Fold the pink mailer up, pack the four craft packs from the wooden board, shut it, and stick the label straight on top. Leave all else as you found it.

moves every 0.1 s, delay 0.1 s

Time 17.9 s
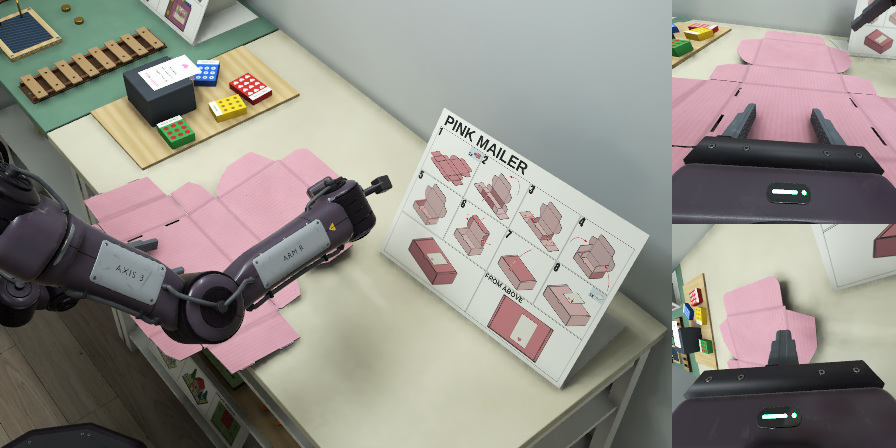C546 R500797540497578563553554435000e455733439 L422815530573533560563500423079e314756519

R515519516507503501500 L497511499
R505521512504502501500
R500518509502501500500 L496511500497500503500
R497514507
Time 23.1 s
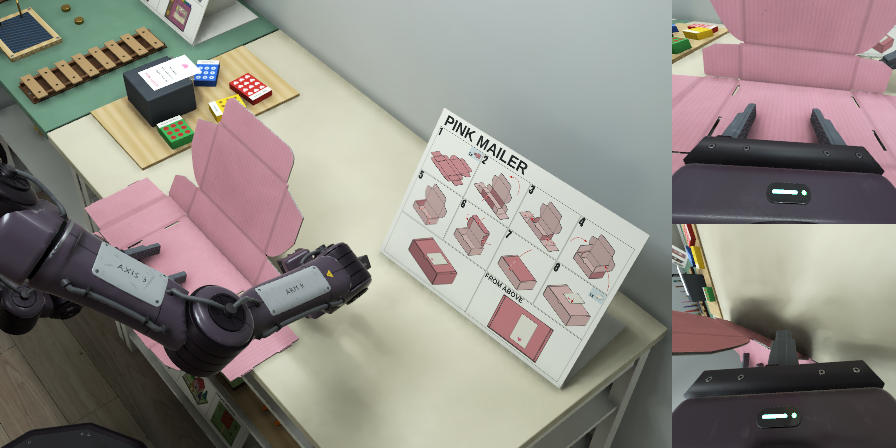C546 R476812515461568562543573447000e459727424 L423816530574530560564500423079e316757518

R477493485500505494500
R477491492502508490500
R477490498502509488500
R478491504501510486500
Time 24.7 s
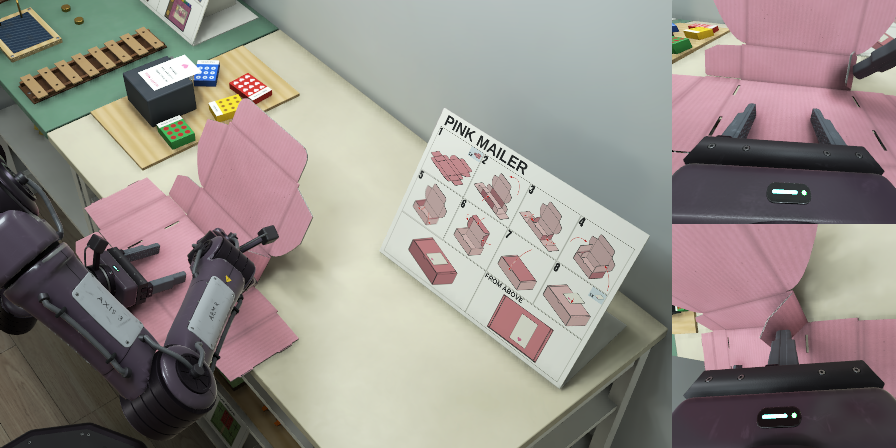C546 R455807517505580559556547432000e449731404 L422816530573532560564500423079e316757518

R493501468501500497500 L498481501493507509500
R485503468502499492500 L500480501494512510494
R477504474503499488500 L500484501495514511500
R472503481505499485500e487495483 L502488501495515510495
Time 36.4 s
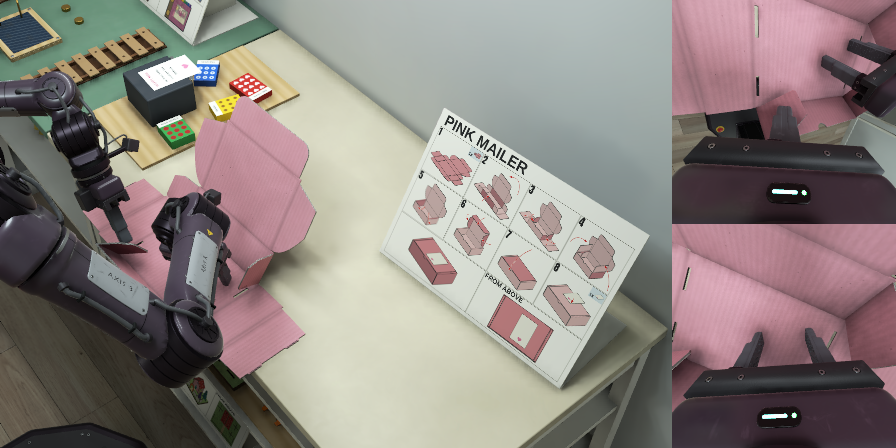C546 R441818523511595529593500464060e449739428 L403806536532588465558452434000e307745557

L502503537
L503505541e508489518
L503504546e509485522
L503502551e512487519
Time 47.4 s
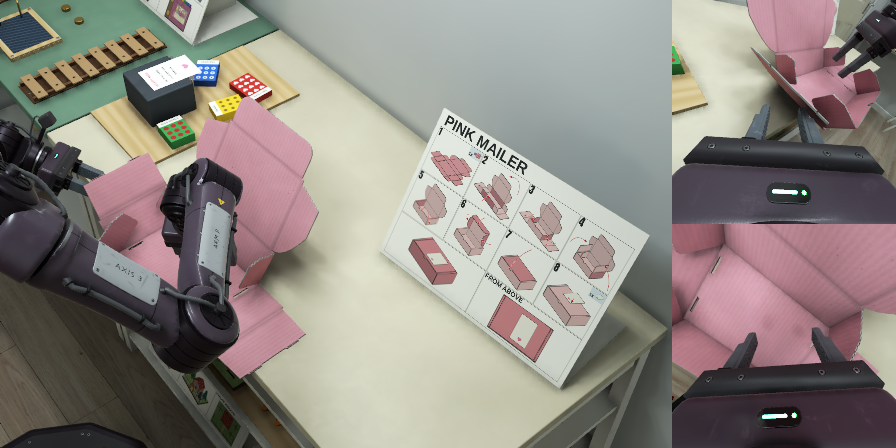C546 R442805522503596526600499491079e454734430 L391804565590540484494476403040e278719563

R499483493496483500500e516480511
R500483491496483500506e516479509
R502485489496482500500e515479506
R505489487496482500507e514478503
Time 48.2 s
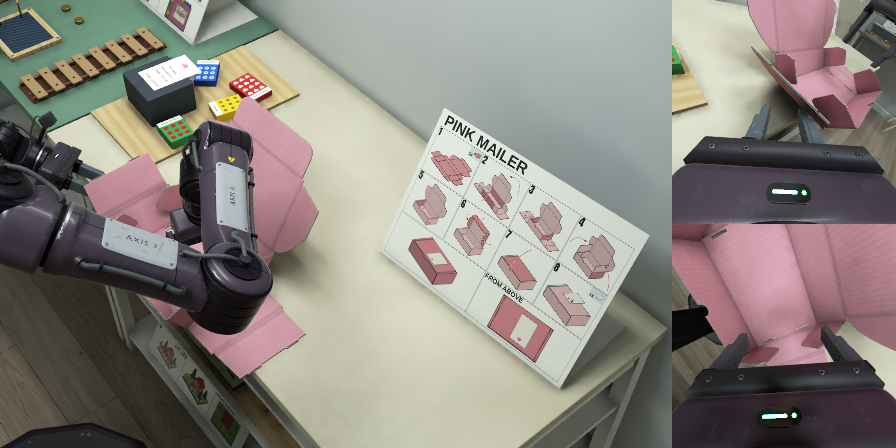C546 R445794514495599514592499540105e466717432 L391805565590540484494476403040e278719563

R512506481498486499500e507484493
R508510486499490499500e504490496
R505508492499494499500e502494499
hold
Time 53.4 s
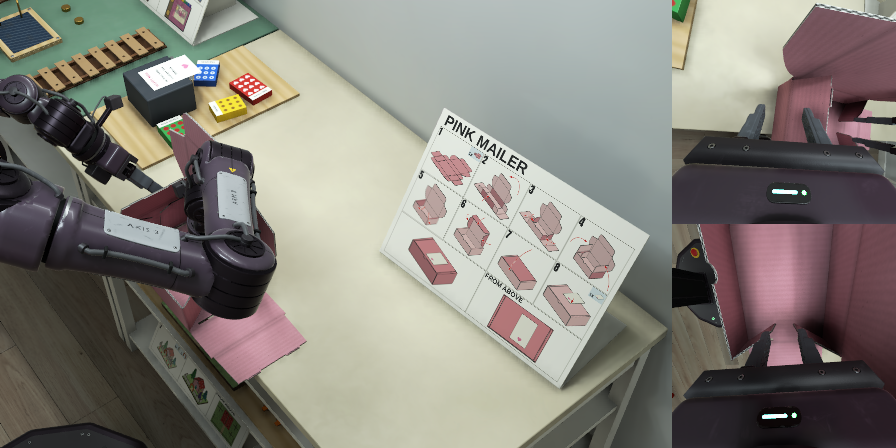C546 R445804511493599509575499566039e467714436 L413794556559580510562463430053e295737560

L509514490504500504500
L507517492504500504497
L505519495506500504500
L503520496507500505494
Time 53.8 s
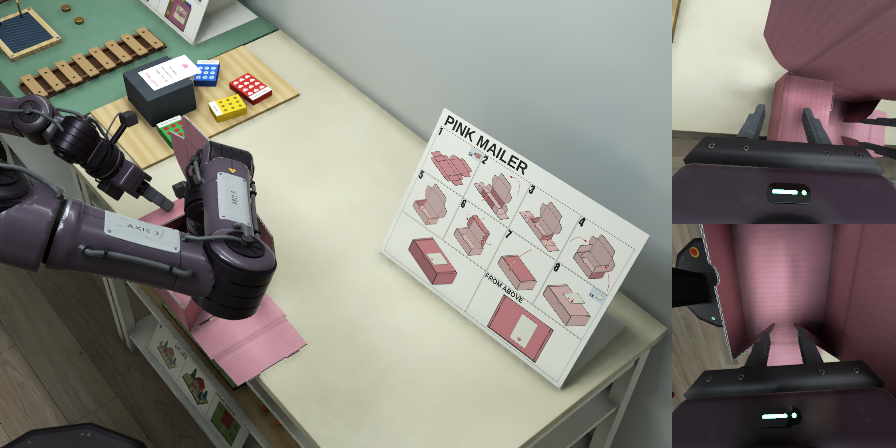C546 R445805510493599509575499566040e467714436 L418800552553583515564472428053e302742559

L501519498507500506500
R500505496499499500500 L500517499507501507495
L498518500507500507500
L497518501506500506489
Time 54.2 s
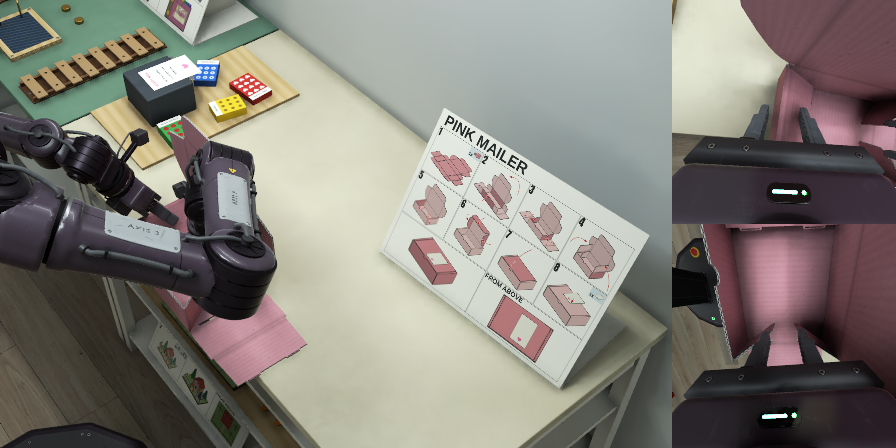C546 R445805510493599509575499566040e467714436 L420807551547585523565485426043e308743560

R500505496499500500500 L497517502505500505500
L496514504504500504468
L495509505504500503500
L492509508505499504500
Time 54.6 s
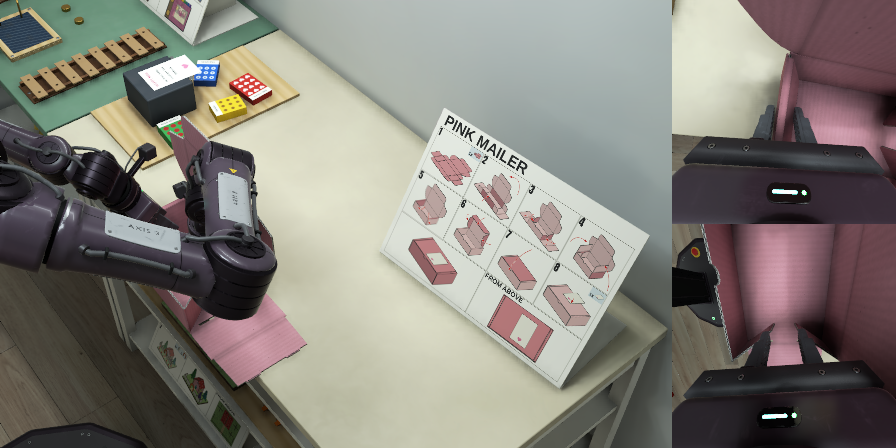C546 R445805510493599509575499566040e467714436 L420813550542586529566493425027e313744561

L491508509504499505500
L491506509
L491505509
L491503509
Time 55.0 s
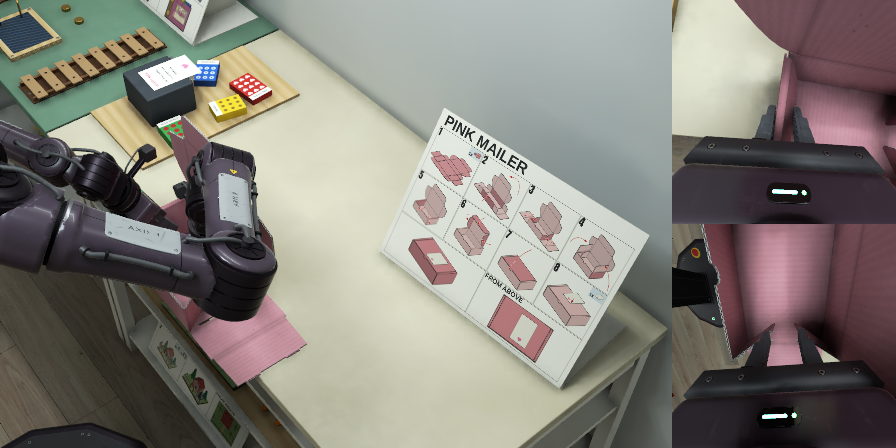C546 R445805510492599509575499566039e467714436 L420813550542586530565495424023e313743562

L491501509
R500505495 L493500508
L495499507
L497498505
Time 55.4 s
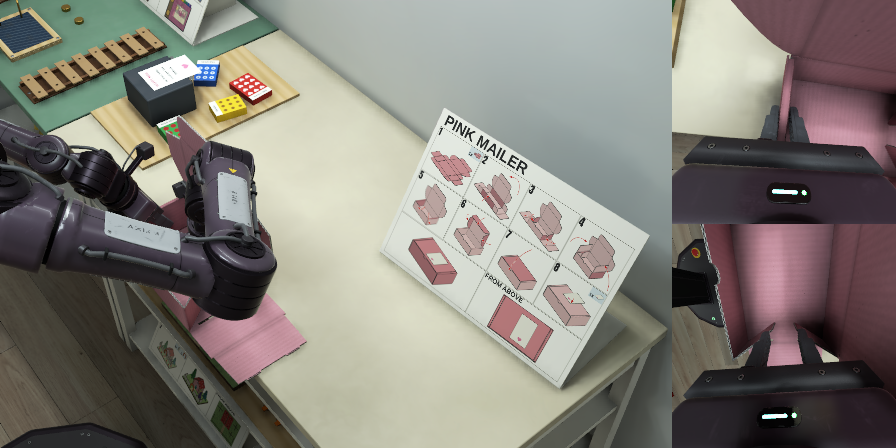C546 R445805511493599509575499566039e467714436 L418812552540586531565496424014e312743562

hold
hold
hold
L498502505
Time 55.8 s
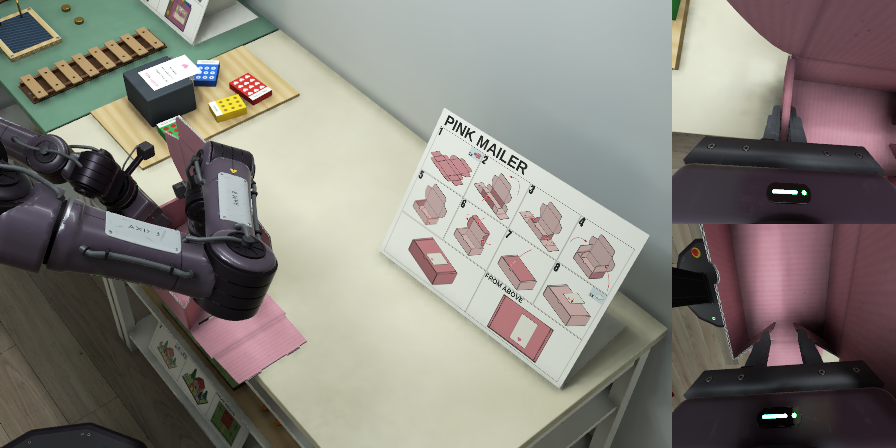C546 R445805510493599509575500566039e467714436 L417812552539586532565499424009e313743563

L498504505
L498505505
L498508505
L497510505
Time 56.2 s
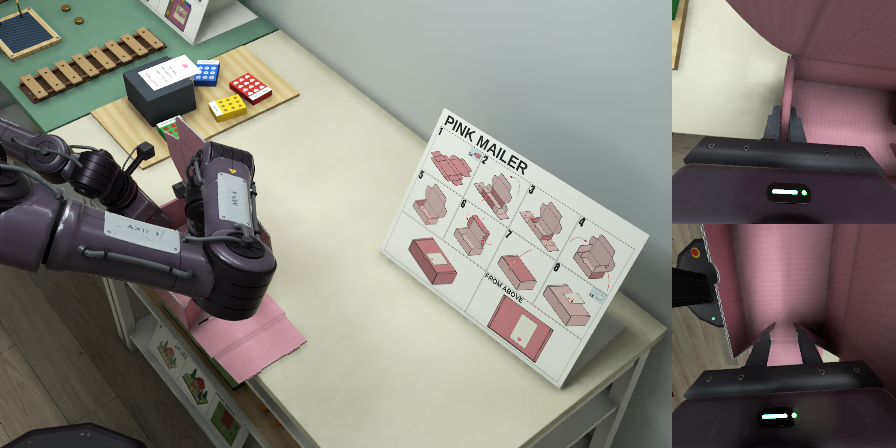C546 R445805510493599509575499566039e467714436 L417812552539586532564499424009e313743563

L497513505
L497515505
L497516505
L497516506
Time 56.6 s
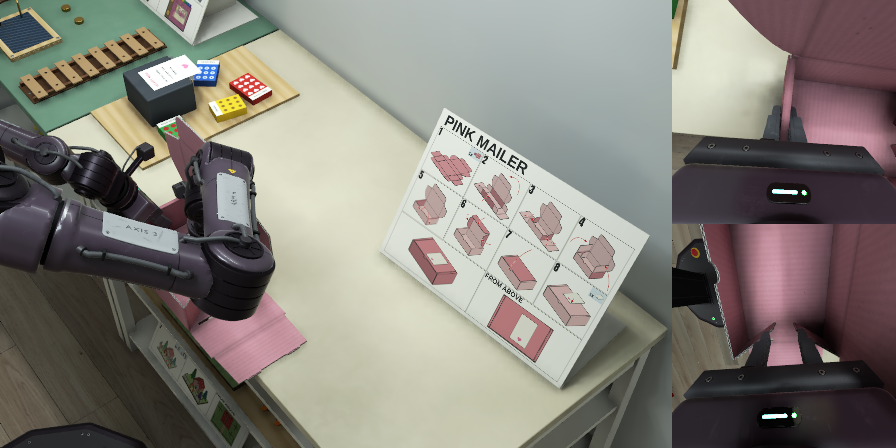C546 R445805510493599509575499566039e467714436 L417812552540586532565498424010e313743562

hold
hold
hold
L503510503500500502520
L508506502500502502500
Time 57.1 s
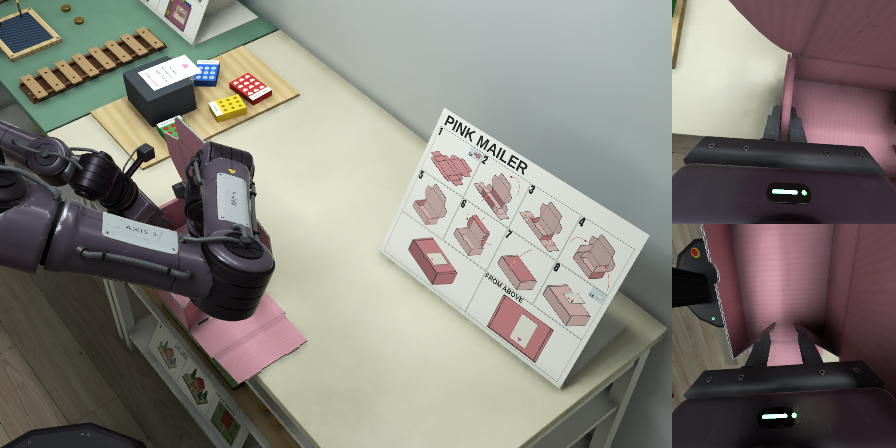C546 R445805510493599509575499566039e467714436 L418813552540586532565498424009e313743562

L509505502
L505501501500499500500
L502483500
L502461499500499500511
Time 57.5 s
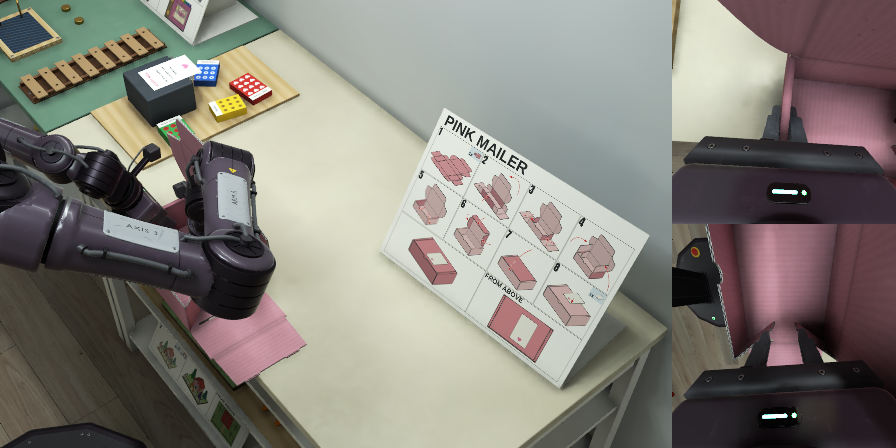C546 R445805510493599509575500566040e467715436 L420813553539587531562500422017e314744562

L501451498500501499500
L505452496501503499492
L514458493502508498500
L523465490503513496494
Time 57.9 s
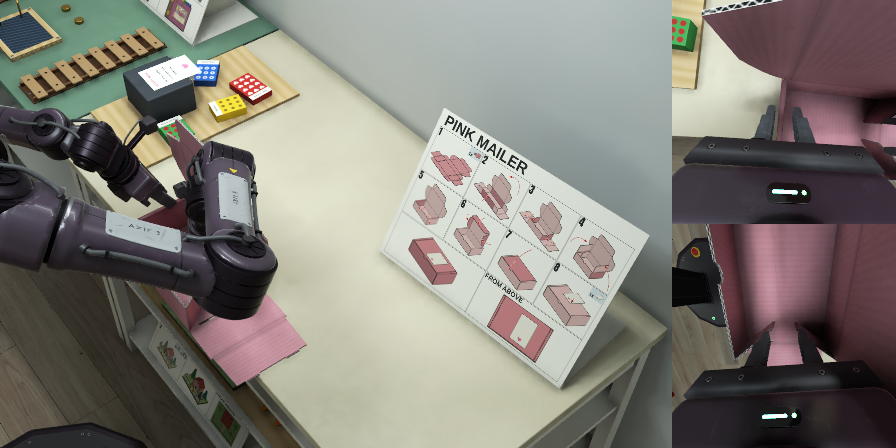C546 R445805510493599509575500566040e467714436 L421795552541586530561499420021e311746558

L527470491503515496500e516509488
L527474495503513496500e519511485
L525485504501508497500e520511485
L522496511e521508489
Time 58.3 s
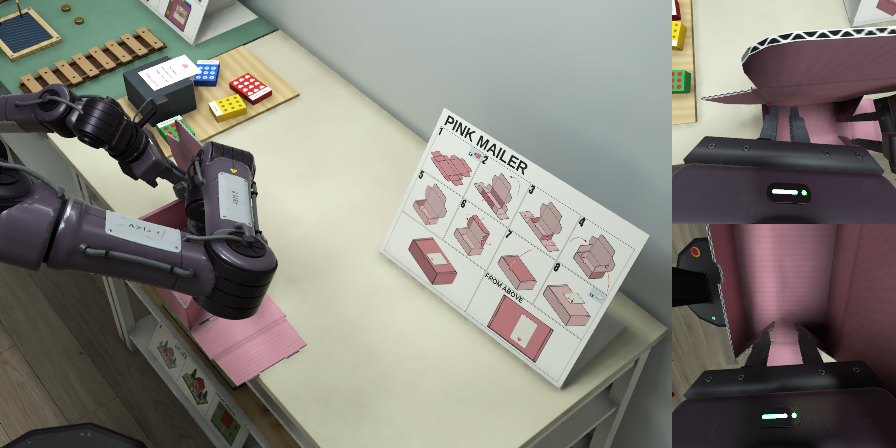C546 R445805510493599509575500566040e467714436 L432781549551582525543500410015e317750552

L517501512e517503495
R499502496 L510503508
R499492495 L495507496
R501482492501501501480 L481510484501501500506
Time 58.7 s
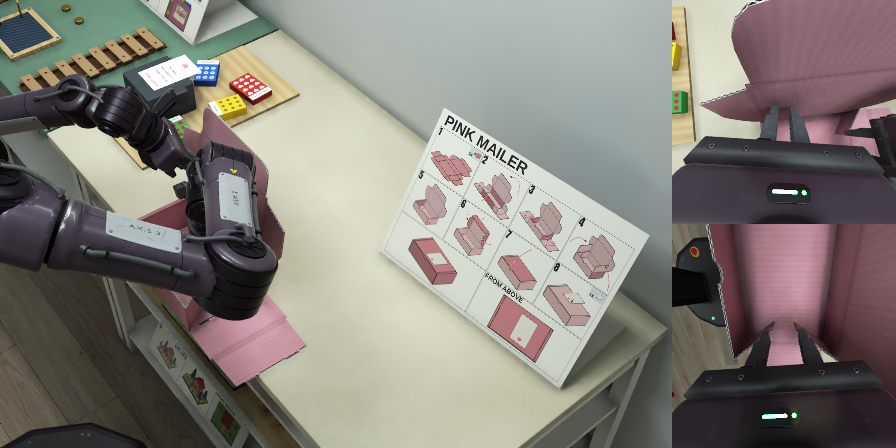C546 R445805510493599509575499566040e467714436 L440781553553582523541499409015e324752549

R509482482507505502500 L477512478500505501500
R517490470511508503466 L482513478500510501514
R519497464514510504500 L491512479500514502500
R517501465515511504475 L497511483500516503514
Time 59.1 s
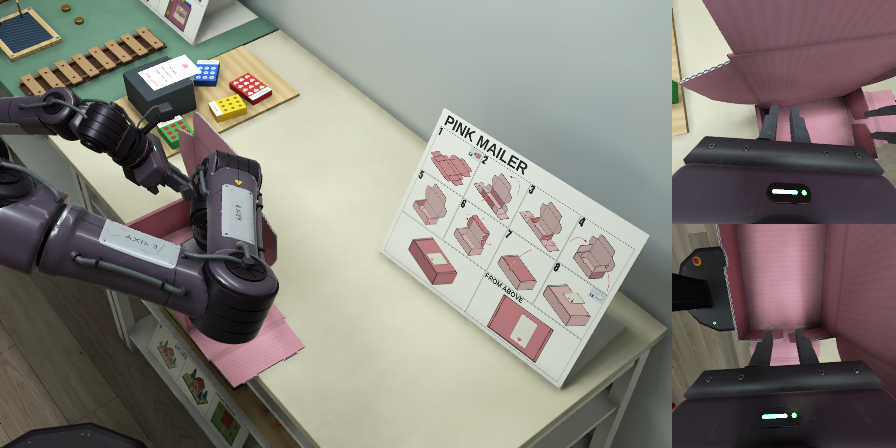C546 R449799503491598518579496561025e468710420 L432786546553582519534500406023e316749553

R509505471515510504500 L500511486499516503500
R500508478515510504500 L500512488499516503508
R493509481515511504500 L500511489499516502500
R490510482515511504500 L499512489500516503503
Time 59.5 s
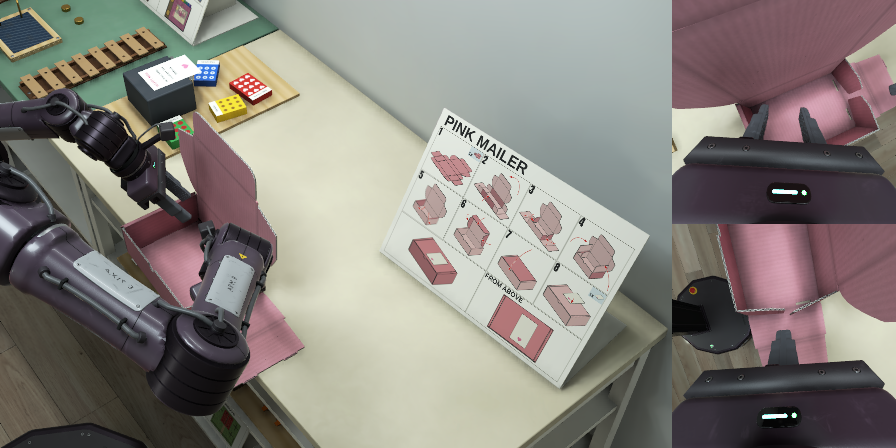C546 R454801489490591540588490545000e460704394 L432791539553585506510500401045e317752548

R490511481515511504500 L499517490500515504500
R491511481515511504500 L500522491500515505500
R491510481514510504500 L500527494501514506500
R491510481515510504500 L500530496501512506495
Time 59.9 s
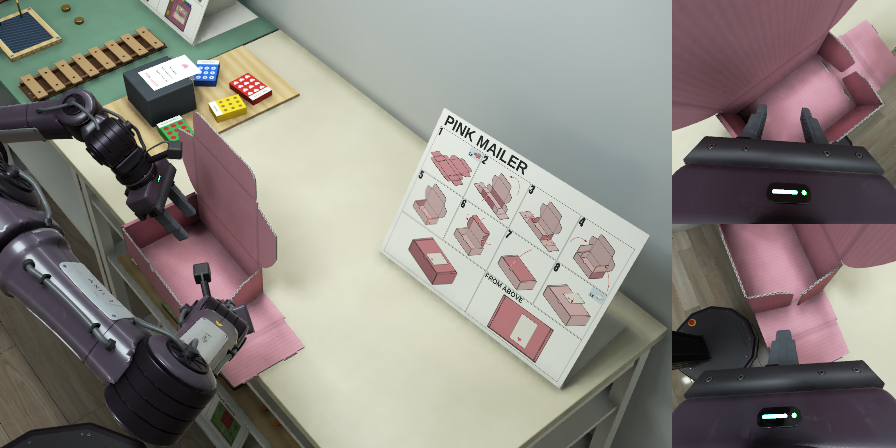C546 R451805482493581558595487530000e453699383 L432797535549587495489500401048e322753547

R491510481515511503500 L499532498501511507500
R491510480515511503500 L499531498502510506500
R493511481515511504500 L499522498501506503500
R494513483515511504500 L499514500500502501500
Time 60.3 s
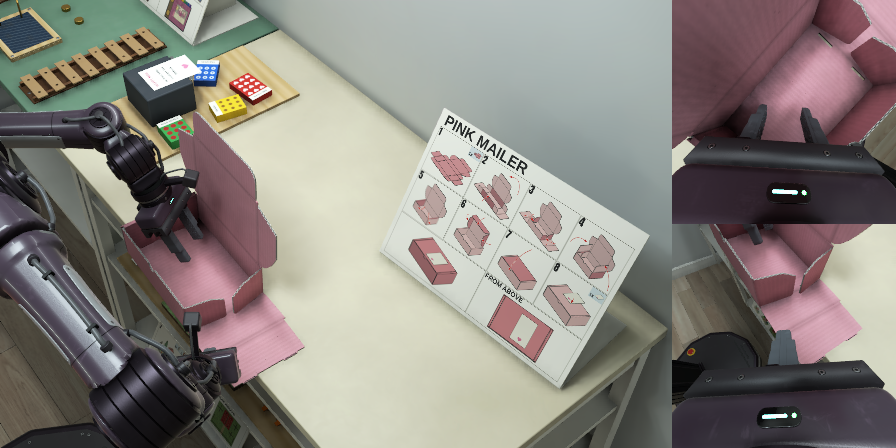C546 R447809474499566575599488512000e449700380 L433811533538592488471500404048e329752549

R497519488515511503500e494534510 L498509500
R500525492514511503500 L498507500
R502528496515511504500 L499507501
R502527496514510504500 L499507501
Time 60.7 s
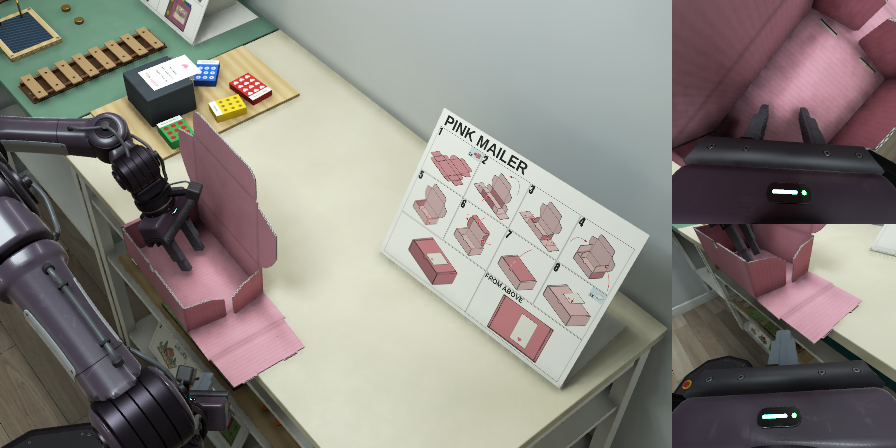C546 R446819467510546588599495491000e446714383 L433817533536593487467500405043e329752549

R501517498508506502500 L499509500
R501506500502503500500 L499511500
L499512500
hold
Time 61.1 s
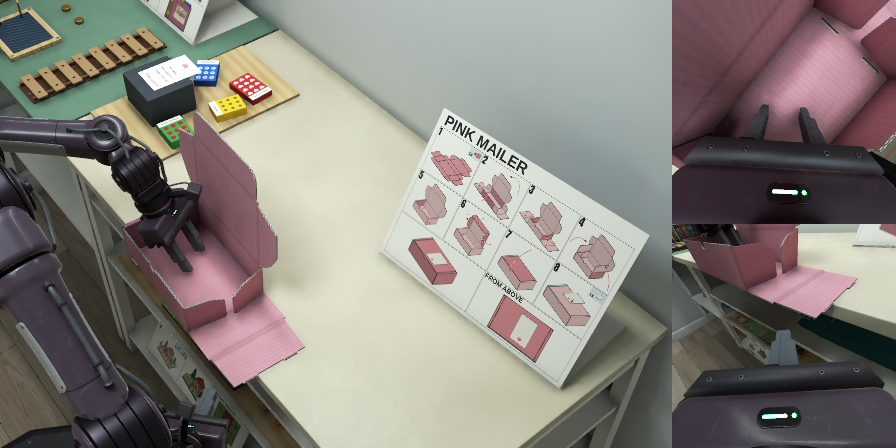C546 R446826465517534593598500482000e439728388 L433818533537592488468500405043e329752549

R501500501500500500500
hold
R502499502
R511499509
R521498516500501500500
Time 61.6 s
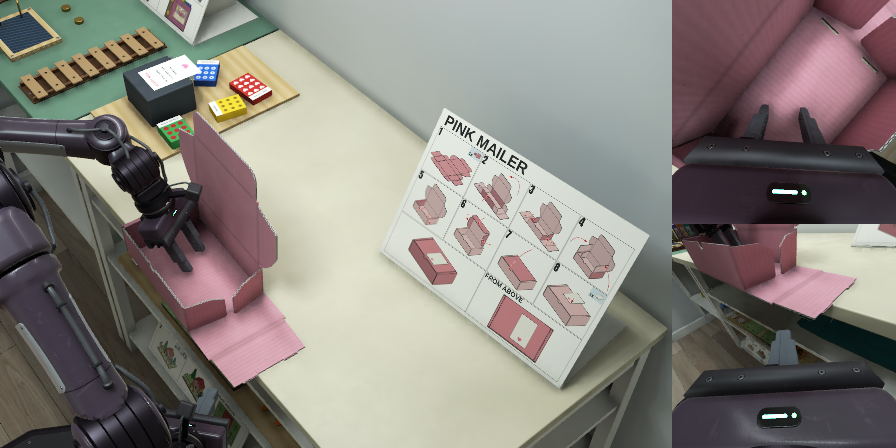C546 R447826466517534592598500481000e439728388 L433818533537592487467500405043e330752549

R524495518
R521491516
R513483510499497501500
R505475505500495502510
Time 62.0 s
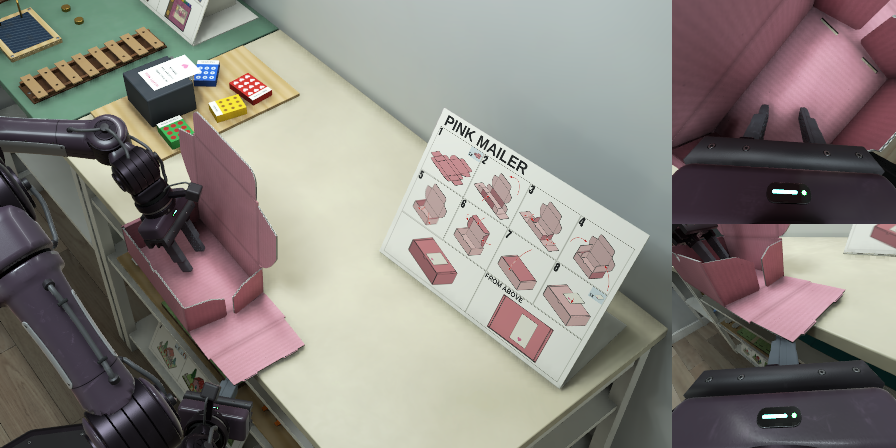C546 R456824472518534592598500480000e442727390 L433818533537592487467500405043e330752549

R503471506501496506500
R505469510501497510523
R507469513499499512500
R506473514496501514538
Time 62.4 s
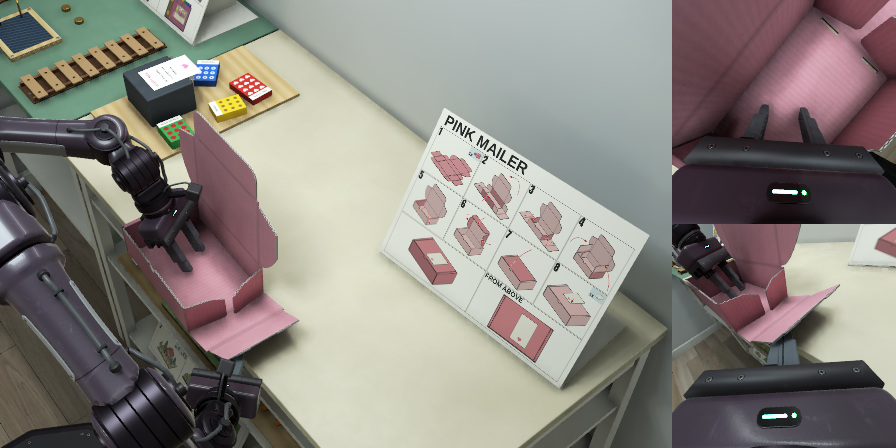C546 R458812475510534593599509486000e447716385 L433818533537592488467500405043e330752549

R505480514493502515500
R505487512491502515520
R504490512489503515500
R503491513488504514504
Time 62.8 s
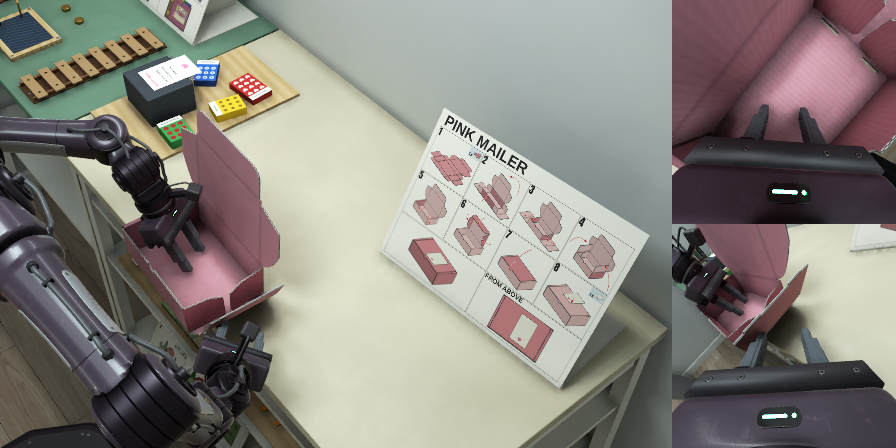C546 R460803481503547588593531481049e450705382 L433818533537592488468500405043e330752549

R502491515488506512500
R500492516488508511500
R500492516488511509500
R499492516489513507500
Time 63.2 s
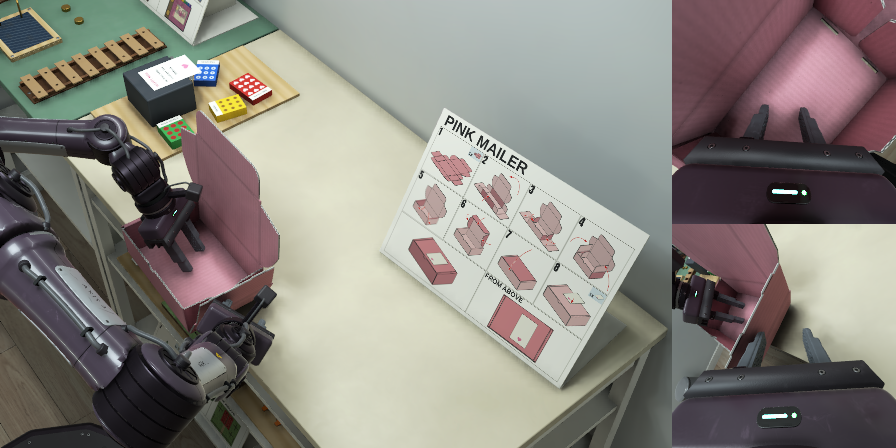C546 R461799486501561579585541467053e452700382 L433818533537592488468500405043e330752549

R498492515491514506500e506500506
R500492514492515506500
R500492513493516506500
R499493513494516505500
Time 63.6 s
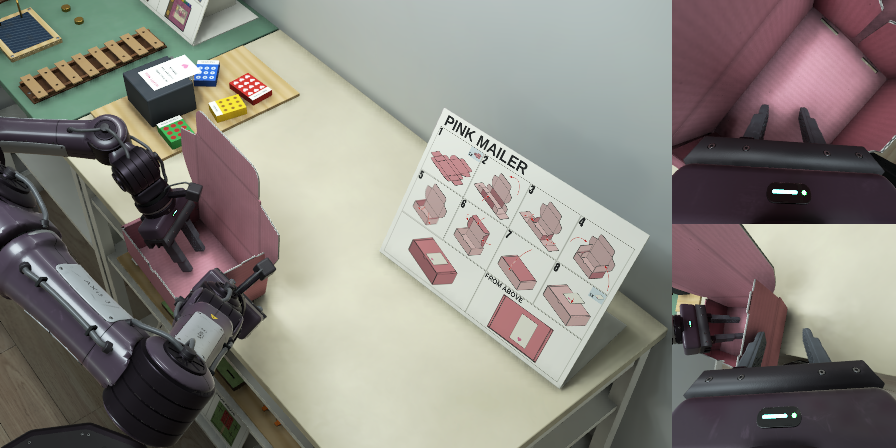C546 R461795493512573567569542441053e454700384 L433818533537592488468500405043e330753549

R497495516494514503500
R495496519494511501500
R494500521495506499500
R494504520495502498500
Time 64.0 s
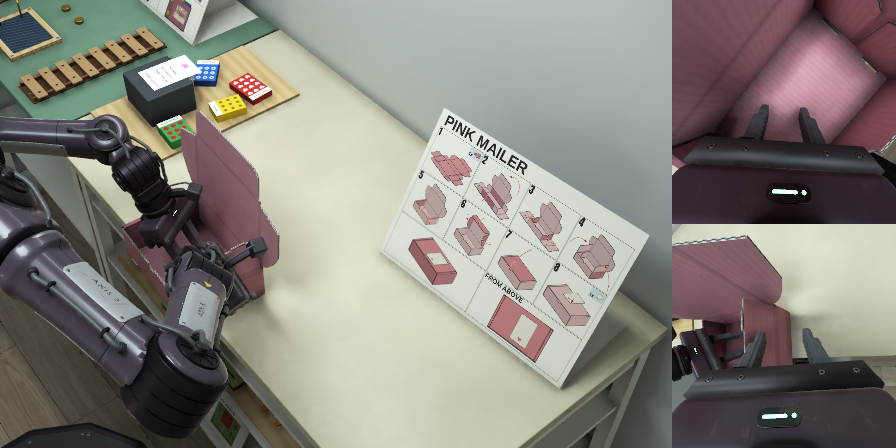C546 R459793499520579558556539427053e457705390 L433818533537592488468500405043e330752549

R493508517495500497500
R493510516496500497500
R493514513496500497500
R494517510495500497497
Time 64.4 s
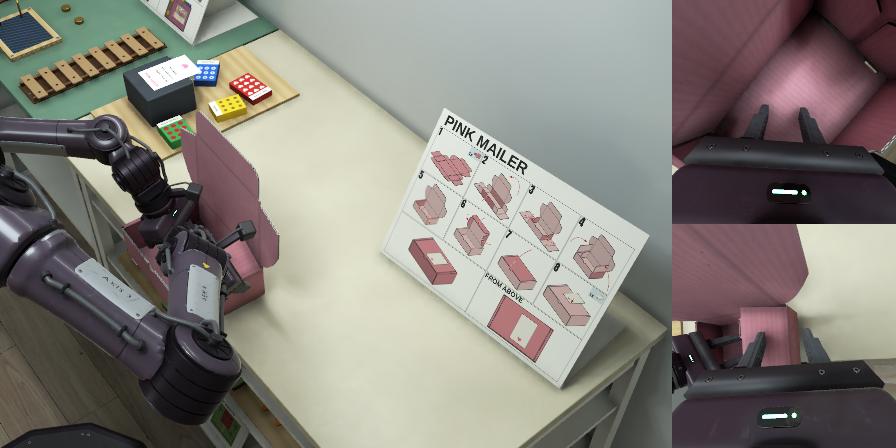C546 R456797507525582551556531423053e459713399 L433818533537592488468500405043e330752549

R495520507494500496500
R496521505493500495495
R497521503492500495500
R499519500492500495494e500511519
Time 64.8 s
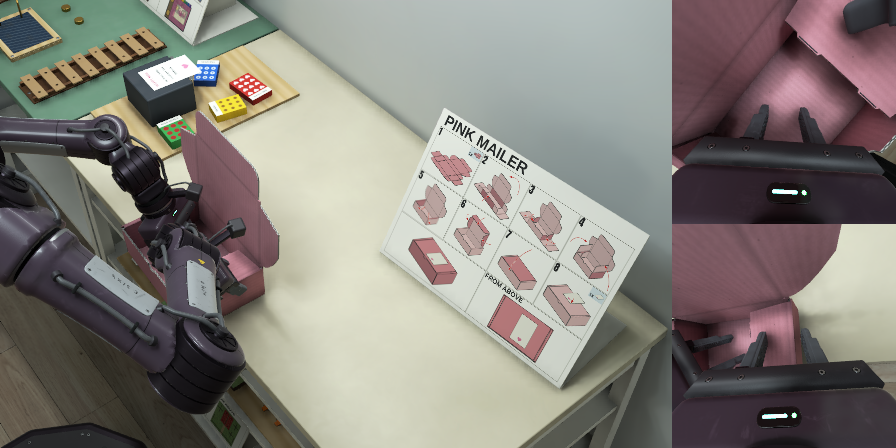C546 R454803509530584545557522421048e459720406 L433818533537592487468500405043e330752549

R500518499492499495500
R502518497493499495489
R502517496494500496500
R502516496495500498467
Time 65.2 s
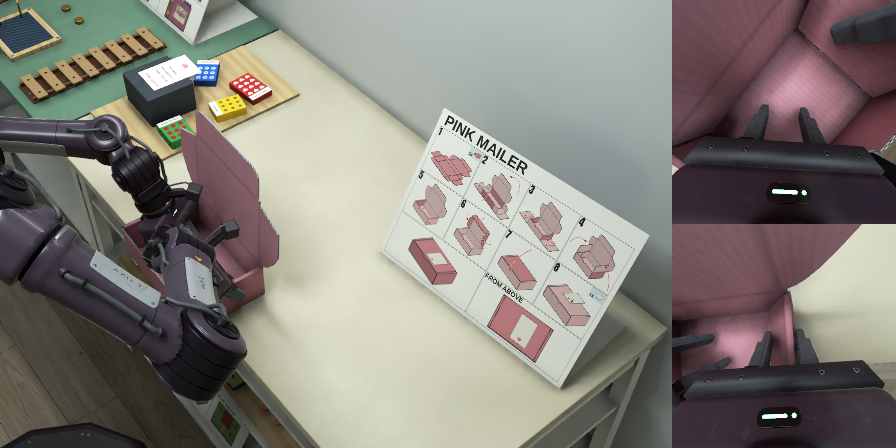C546 R454811509537586535559507419032e459724413 L433818533537592487468500405043e330752549

R503511495495500498500
R503508495496500498500
R503507494496500498500
R504505494
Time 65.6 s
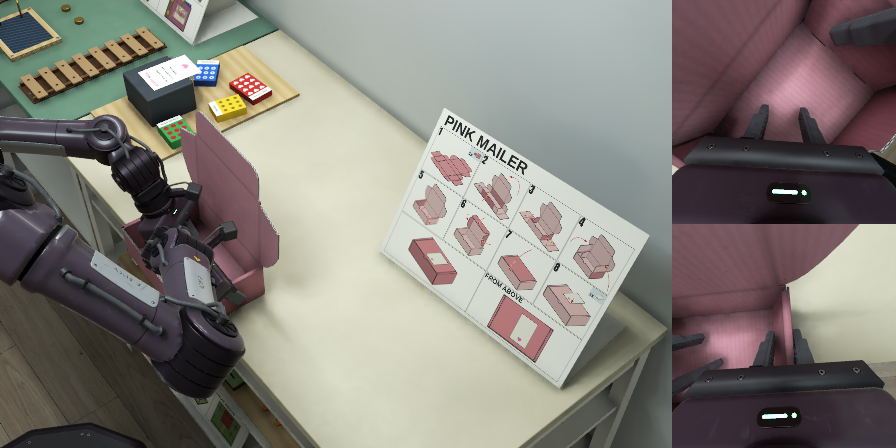C546 R455813509540586532558503419025e458726415 L433818533537592487468500405043e330752549

R504503494
R503502494
R503500495
R503499495
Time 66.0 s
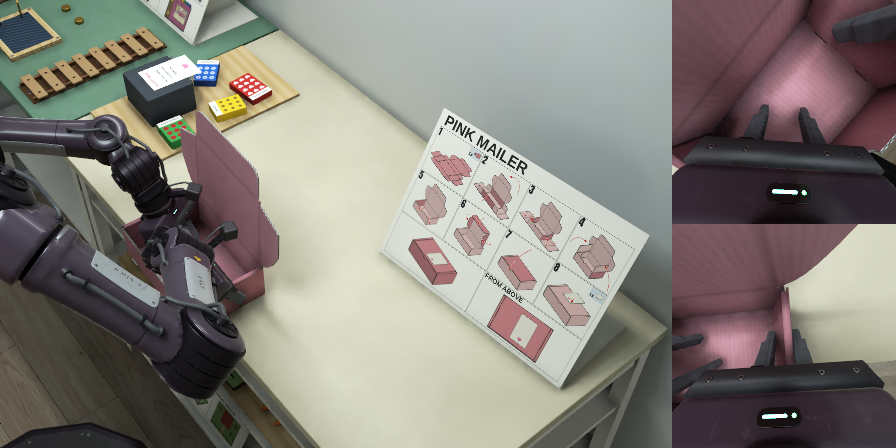C546 R455813508540586531558502419022e458726415 L433818533537592487468500405043e330752549

R503498496
R502498497
R501498498
hold
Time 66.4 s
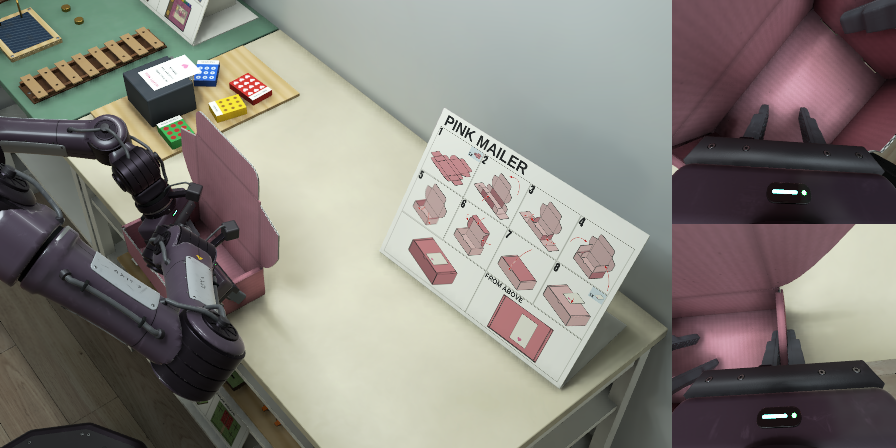C546 R456812507541587529558500419009e458726414 L433818533537592487467500405043e330752549

hold
R500501499
R500503499
R500505499
R500508499
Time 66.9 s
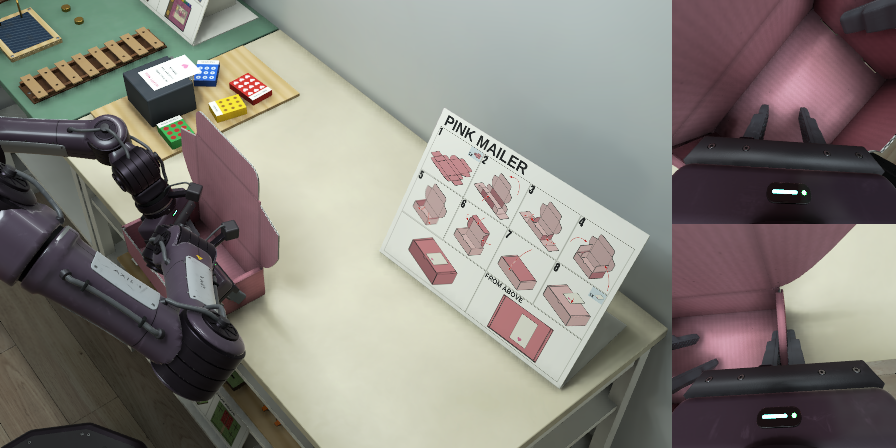C546 R456812507541587529558500419009e458726414 L433818533537592487467500405043e330752549

R500510499
R500513499
R500515499
R501516498
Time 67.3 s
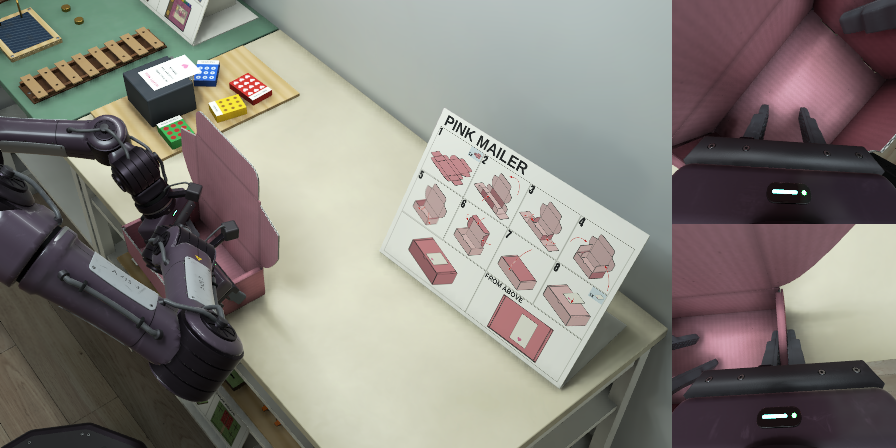C546 R456812507541586529558500419009e458726415 L433818533537592487467500405043e330752549

R501516498
hold
hold
R500514498
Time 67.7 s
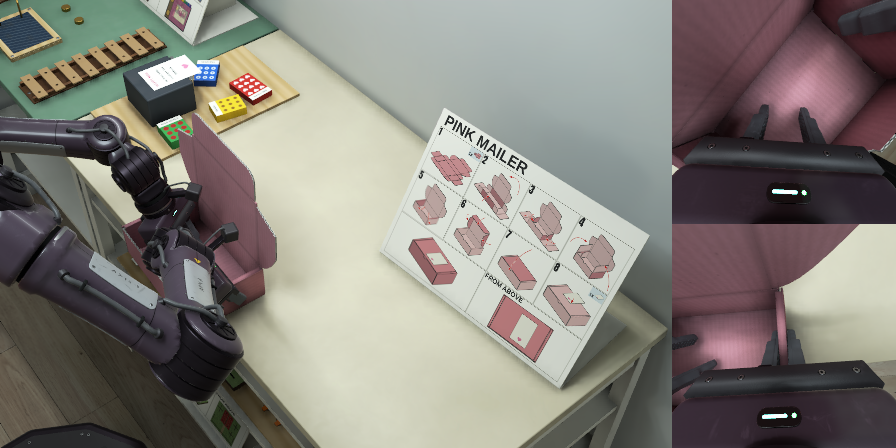C546 R456813507541586530558500419009e458726415 L433818533537592487467500405043e330752549

hold
R500513498 L498508500
R500507498e502497502 L500490500500501502500
R501500498 L501469500500502501500
R501494498 L504452501500502500500
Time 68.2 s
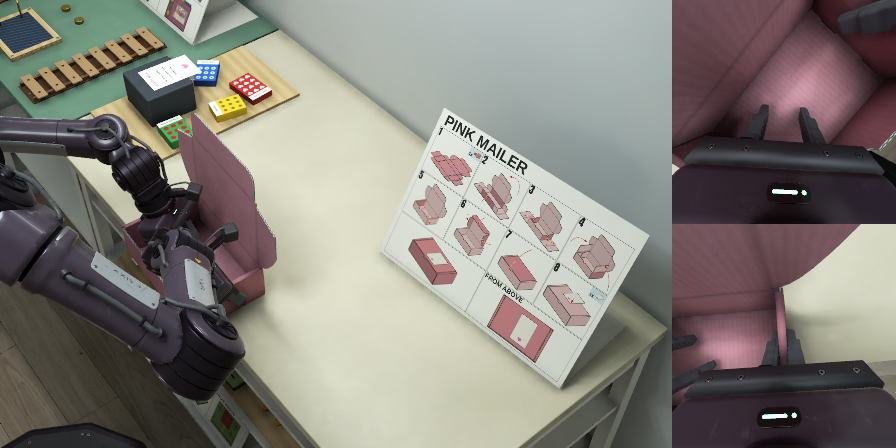C546 R456813507541586530558500419009e458726415 L433818533536592487467500406043e330753549

R500489501 L500450503e519499499
R500491512500499500500 L493460516501497500500e510496507
R502495525 L484473531501492500500e496490521
R504497533501499500500 L478485541500487500500e483484535
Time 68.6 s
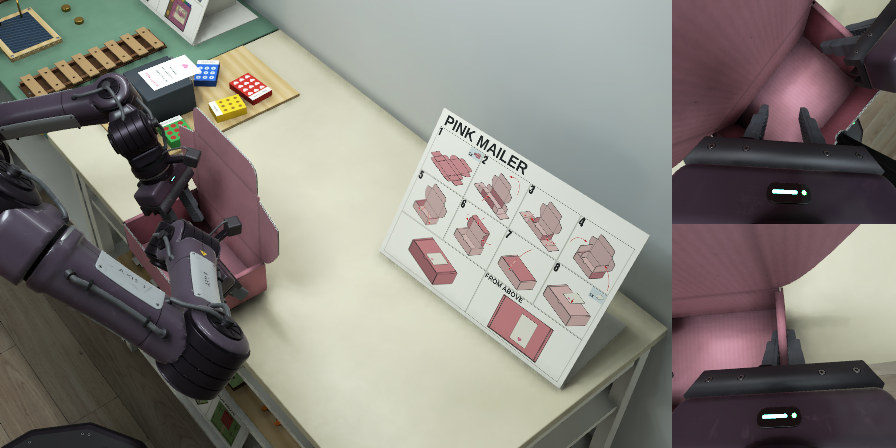C546 R457810509540587529559500419009e458726415 L433797536536592488467500406043e335752549

R505498534501498500500 L476493546499485500500e475478541
R506499532 L475497546499485500500e472475538
R506498531500499500500 L475497544500485500500e472479526
R504498530500498500500 L476496543500485500500e474485514
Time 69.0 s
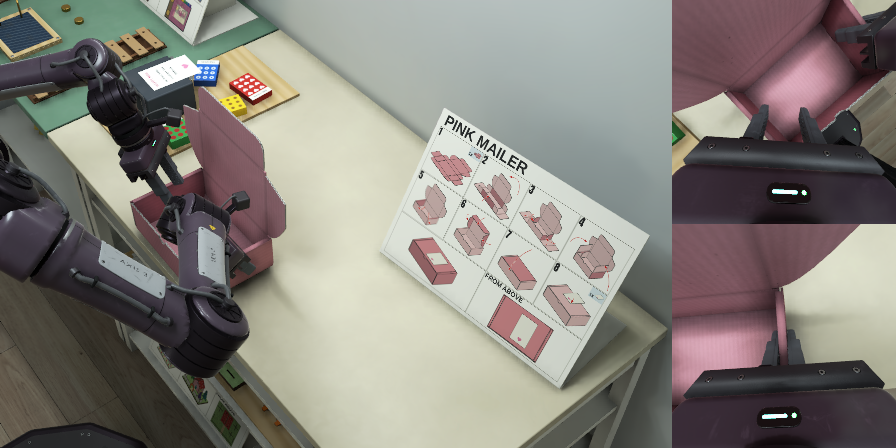C546 R460810523540587530561500421009e457730426 L423793555538593495487500401043e324743565

R505498528501498500500 L477497540500486500500
R503499517 L485499525500492500500
L495500508
hold
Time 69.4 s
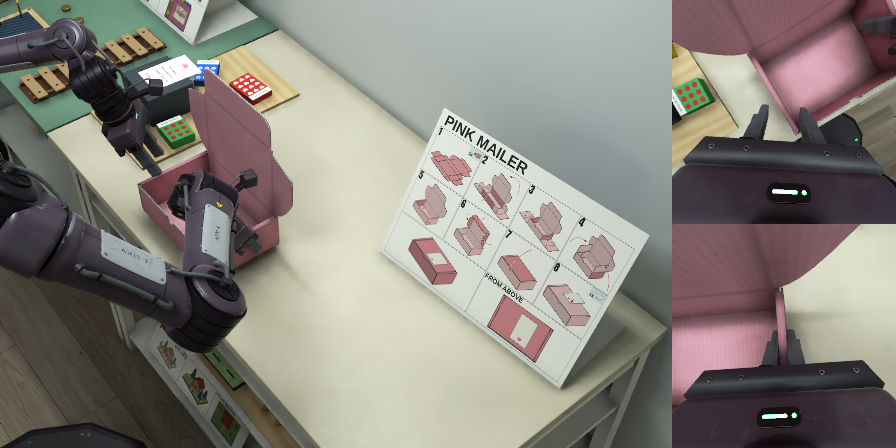C546 R462809535539587531562500422009e455732436 L414792571538592502506499400043e314738569

L501499498
hold
hold
L498500499
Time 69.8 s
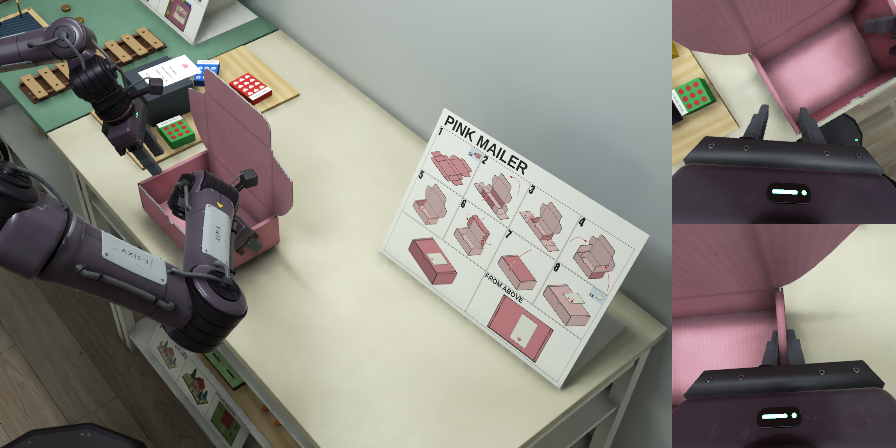C546 R462809534539587531562500422009e455732436 L415792571538593502506500400043e314738569

hold
L498499498
hold
hold
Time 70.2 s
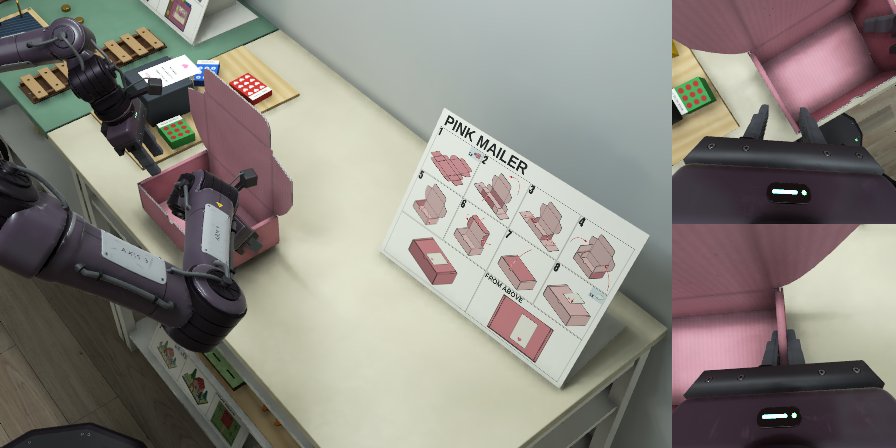C546 R462809535539587531562500422009e455732436 L414792571538593502506499400043e313738569

hold
B500502498
B500509491
B499518481
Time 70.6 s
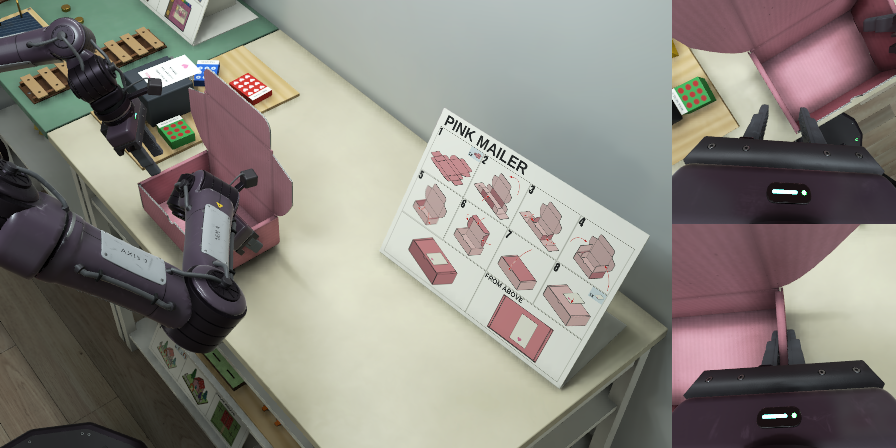C546 R462809534539587531562500422009e455732436 L414792571538593502505500400043e313738570

B499527471
B499536463
B499544456
B500550449
